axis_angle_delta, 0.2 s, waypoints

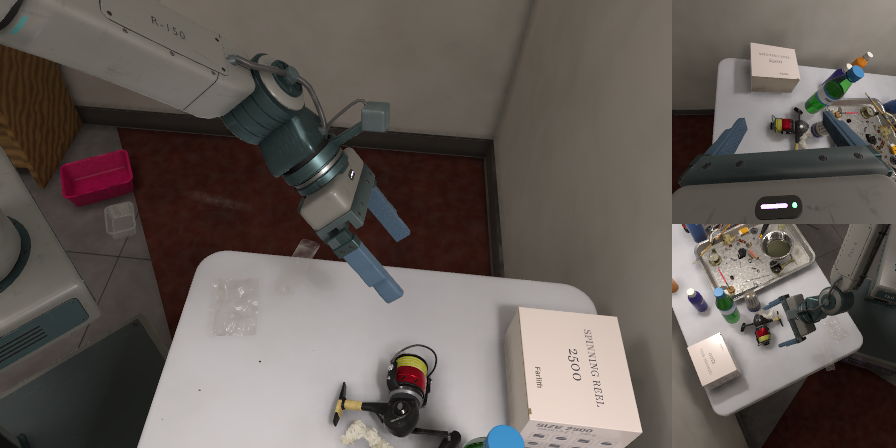R 450 -393 216, 27 -67 -69, -71 -62 34, 110. Camera 167 -646 731, 39 50 -77, 79 -62 0

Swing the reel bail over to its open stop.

position: 0.2 -1.4 -3.9; rotation: 0.20 0.68 0.70 4.4
